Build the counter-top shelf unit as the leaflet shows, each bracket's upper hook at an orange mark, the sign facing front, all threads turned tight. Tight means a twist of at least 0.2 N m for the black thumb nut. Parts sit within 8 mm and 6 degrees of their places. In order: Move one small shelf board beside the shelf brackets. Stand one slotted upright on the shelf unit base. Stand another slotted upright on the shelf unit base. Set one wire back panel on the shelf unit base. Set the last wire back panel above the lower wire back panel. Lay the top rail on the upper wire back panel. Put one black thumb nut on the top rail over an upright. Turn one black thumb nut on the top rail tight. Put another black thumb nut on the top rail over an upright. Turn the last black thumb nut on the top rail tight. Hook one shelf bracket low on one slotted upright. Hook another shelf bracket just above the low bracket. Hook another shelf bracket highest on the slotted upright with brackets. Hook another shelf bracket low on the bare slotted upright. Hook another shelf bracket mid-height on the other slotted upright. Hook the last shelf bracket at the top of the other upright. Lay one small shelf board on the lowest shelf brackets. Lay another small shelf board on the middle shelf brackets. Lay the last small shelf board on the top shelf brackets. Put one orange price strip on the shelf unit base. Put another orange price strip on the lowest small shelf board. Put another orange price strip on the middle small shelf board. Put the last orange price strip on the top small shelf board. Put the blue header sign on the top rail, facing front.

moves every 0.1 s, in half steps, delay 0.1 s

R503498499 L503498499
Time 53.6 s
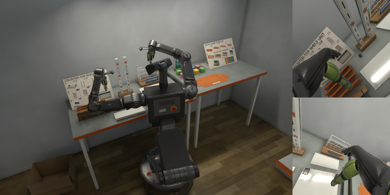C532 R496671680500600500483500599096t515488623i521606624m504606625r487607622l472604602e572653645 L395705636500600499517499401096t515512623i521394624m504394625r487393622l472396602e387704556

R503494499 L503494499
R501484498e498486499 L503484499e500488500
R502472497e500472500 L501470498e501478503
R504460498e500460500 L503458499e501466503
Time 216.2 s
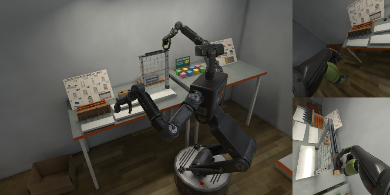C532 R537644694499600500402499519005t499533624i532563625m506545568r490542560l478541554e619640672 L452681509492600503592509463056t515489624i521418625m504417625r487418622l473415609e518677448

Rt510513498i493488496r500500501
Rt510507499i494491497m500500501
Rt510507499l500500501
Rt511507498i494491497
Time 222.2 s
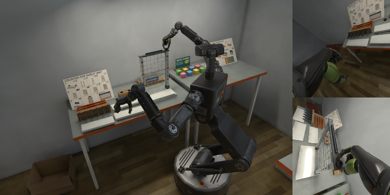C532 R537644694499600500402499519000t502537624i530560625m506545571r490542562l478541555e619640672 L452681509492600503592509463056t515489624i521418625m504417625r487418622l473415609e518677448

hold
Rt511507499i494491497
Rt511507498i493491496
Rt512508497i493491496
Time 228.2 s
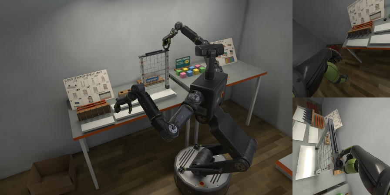C532 R537644694499600500402499519001t504536624i528561625m506545571r490542562l478541555e619641672 L452681509492600503592509463056t515489624i521418625m504417625r487418622l473415609e518677448

Rt511508497i494491496
Rt511509497i493491496
Rt511510496i493491496
Rt511511496i494490496
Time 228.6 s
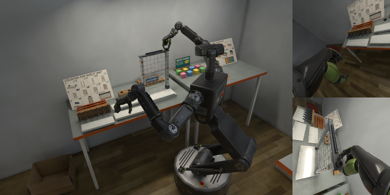C532 R537644694499600500402499519007t509532625i522564625m506545571r490542562l478541555e619641672 L452681509492600503592509463056t515489624i521418625m504417625r487418622l473415609e518677448

Rt510512496i495489496
Rt508513496
Rt503499500i497501500
Rt502497499i499504500
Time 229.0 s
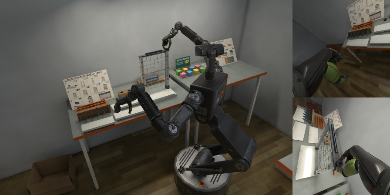C532 R537644694499600500402499519009t516531625i515565625m506545571r490542562l478541555e619641672 L452681509492600503592509463056t515489624i521418625m504417625r487418622l473415609e518677448

Rt501495499i499505500
Rt497497500i502504500
Rt490499500i509501500
Rt484504500i514496500
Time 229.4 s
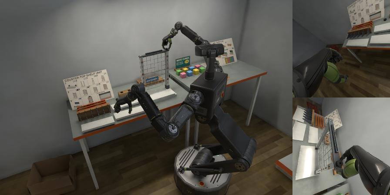C532 R537644694499600500402499519016t513527624i518570625m506545571r490542562l478541555e619641672 L452681509492600503592509463056t515489624i521418625m504417625r487418622l473415609e518677448

Rt485508500i514493500
Rt492509500i508492500
Rt502511499i500490498
Rt509513499i494487497
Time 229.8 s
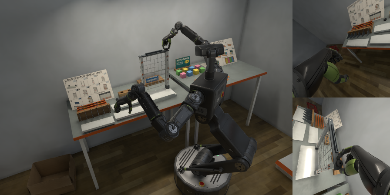C532 R537644694499600500402499519005t499534624i531563625m506545571r490542562l478541555e619641672 L452681509492600503592509463056t515489624i521418625m504417625r487418622l473415609e518677448

Rt510512498i493488496
Rt510506499i494491497
Rt511506499i495492497
Rt511506498i494492497
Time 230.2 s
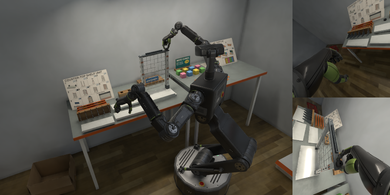C532 R537644694499600500402499519000t503537624i528560625m506545571r490542562l478541555e619641672 L452681509492600503592509463056t515489624i521418625m504417625r487418622l473415609e518677448

Rt512508498i494492497
Rt512509497i493492496
Rt513510496i494491496
Rt512511496i494490496
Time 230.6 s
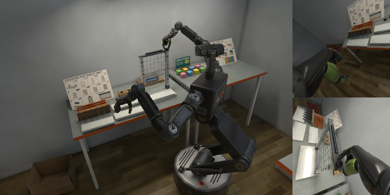C532 R537644694499600500402499519006t508533624i522564625m506545571r490542562l478541555e619641672 L452681509492600503592509463056t515489624i521418625m504417625r487418622l473415609e518677448

Rt511513496
hold
Rt503498499i498503500
Rt501496499i498505500
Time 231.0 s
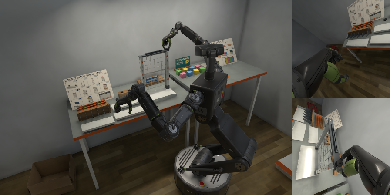C532 R537644694499600500402499519009t517530625i516565625m506545571r490542562l478541555e619641672 L452681509492600503592509463056t515489624i521418625m504417625r487418622l473415609e518677448

Rt498496499i500505500
Rt493498500i506502500
Rt487502500i513498500
Rt484507500i515494500
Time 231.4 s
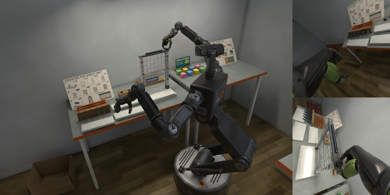C532 R537644694499600500402499519016t513527624i518570625m506545571r490542562l478541555e619641672 L452681509492600503592509463056t515489624i521418625m504417625r487418622l473415609e518677448

Rt489508500i511492500
Rt498510500i503491499
Rt506512500i496489498
Rt510513499i493487497
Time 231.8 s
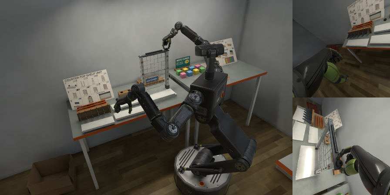C532 R537644694499600500402499519001t501537624i530561625m506545571r490542562l478541555e619641672 L452681509492600503592509463056t515489624i521418625m504417625r487418622l473415609e518677448

Rt511508499i494491497
Ri494491497
Rt511506498i494491496
Rt511507497i493491496
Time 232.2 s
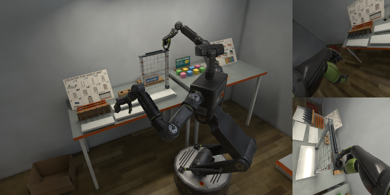C532 R537644694499600500402499519003t504536625i527562625m506545571r490542562l478541555e619641672 L452681509492600503592509463056t515489624i521418625m504417625r487418622l473415609e518677448

Rt512509497i493491496
Rt512510496i494490496
Rt511512496i494489496
Rt510513495
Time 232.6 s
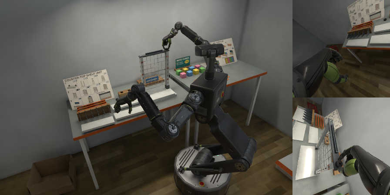C532 R537644694499600500402499519008t511532625i521564625m506545571r490542562l478541555e619641672 L452681509492600503592509463056t515489624i521418625m504417625r487418622l473415609e518677448

hold
Rt502499499i498502500
Rt500496500i498505500
Rt500496500i499505500
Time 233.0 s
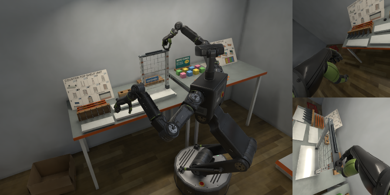C532 R537644694499600500402499519012t517529624i515567625m506545571r490542562l478541555e619641672 L452681509492600503592509463056t515489624i521418625m504417625r487418622l473415609e518677448

Rt495497500i503504500
Rt489500500i510500500
Rt484505500i515495500
Rt486508500i514493500
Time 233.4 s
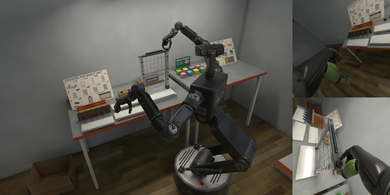C532 R537644694499600500402499519014t507528624i524569625m506545571r490542562l478541555e619641672 L452681509492600503592509463056t515489624i521418625m504417625r487418622l473415609e518677448

Rt494509500i506491500
Rt503511499i498490498
Rt509513499i493487497
Rt511508499i494490497
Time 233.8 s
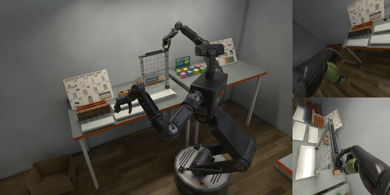C532 R537644694499600500402499519000t502537624i529560625m506545571r490542562l478541555e619641672 L452681509492600503592509463056t515489624i521418625m504417625r487418622l473415609e518677448

Ri495492497
Rt511506499i495492497
Rt511507498i494492497
Rt512508497i494492496
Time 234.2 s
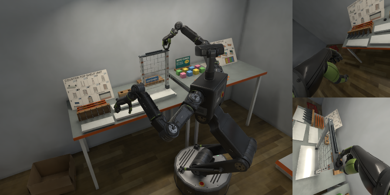C532 R537644694499600500402499519003t505535625i526561625m506545571r490542562l478541555e619641672 L452681509492600503592509463056t515489624i521418625m504417625r487418622l473415609e518677448

Rt512509496i493491496
Rt512511496i494490496
Rt511512496i494489497
Rt510513496
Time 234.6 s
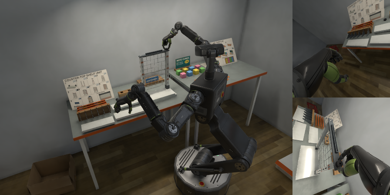C532 R537644694499600500402499519009t512531624i518565625m506545571r490542562l478541555e619641672 L452681509492600503592509463056t515489624i521418625m504417625r487418622l473415609e518677448

Rt505500500i497501500
Rt503497500i499503500
Rt501496499i499505499
Rt498497499i502504499
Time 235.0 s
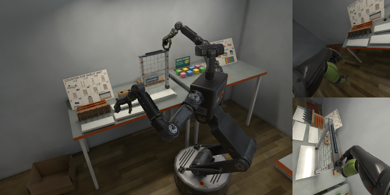C532 R537644694499600500402499519013t517528624i515568625m506545571r490542562l478541555e619641672 L452681509492600503592509463056t515489624i521418625m504417625r487418622l473415609e518677448

Rt491499500i507501500
Rt485503500i513497500
Rt484507500i514493500
Rt490509500i509492500
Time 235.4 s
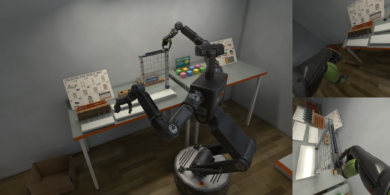C532 R537644694499600500402499519011t503529624i527567625m506545571r490542562l478541555e619641672 L452681509492600503592509463056t515489624i521418625m504417625r487418622l473415609e518677448

Rt500510499i502491499
Rt508512499i495488498
Rt510512498i493487496
Rt510507499i494491497
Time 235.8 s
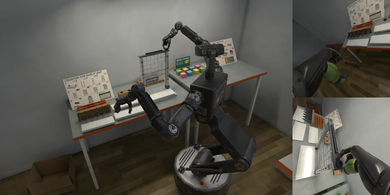C532 R537644694499600500402499519000t502537624i529560625m506545571r490542562l478541555e619641672 L452681509492600503592509463056t515489624i521418625m504417625r487418622l473415609e518677448

Rt511507499
Rt512507499i495492497
Rt512508498i494492497
Rt513509497i493491496
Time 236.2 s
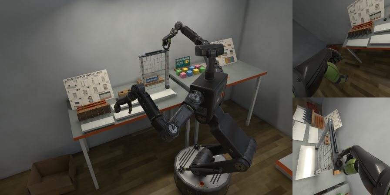C532 R537644694499600500402499519004t505535625i526562625m506545571r490542562l478541555e619641672 L452681509492600503592509463056t515489624i521418625m504417625r487418622l473415609e518677448

Rt512510496i493490496
Rt512511496i494489496
Ri495489496
Rt509513496
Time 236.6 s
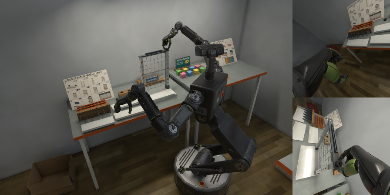C532 R537644694499600500402499519008t513531625i518564625m506545571r490542562l478541555e619641672 L452681509492600503592509463056t515489624i521418625m504417625r487418622l473415609e518677448

Rt503498499i498503500
Rt501495499i499506500
Rt499495500i500506500
Rt494497500i505504500
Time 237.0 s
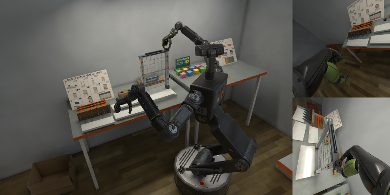C532 R537644694499600500402499519012t517529624i515568625m506545571r490542562l478541555e619641672 L452681509492600503592509463056t515489624i521418625m504417625r487418622l473415609e518677448

Rt488501500i512499500
Rt484506500i515494500
Rt488508500i512492500
R502500500t496509500i504491500
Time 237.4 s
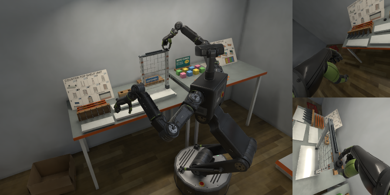C532 R537644694499600500402499519011t503530624i528567625m506545571r490542562l478541555e619641672 L452681509492600503592509463056t515489624i521418625m504417625r487418622l473415609e518677448

Rt505512499i497489498
Rt509513499i493487497
Rt511508499i494491497
hold
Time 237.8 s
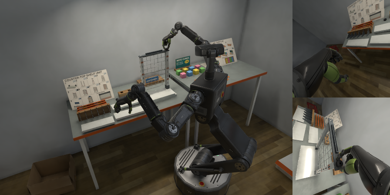C532 R537644694499600500402499519000t502538624i529560625m506545571r490542562l478541555e619641672 L452681509492600503592509463056t515489624i521418625m504417625r487418622l473415609e518677448

Rt511507498i494492496
Rt510508497i494491496
Rt511508497i493491496
Rt511510496i493490496
